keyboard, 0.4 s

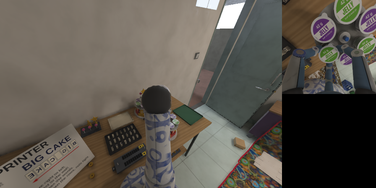R 181 612 510, 11 99 7, 82 -5 -57, 41, tips 0 -28 147, 25 15 146, -25 14 146. Base. Camera 769, 0 55 84, 100 0 0

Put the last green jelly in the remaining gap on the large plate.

> f4 x15 index 2 0 0
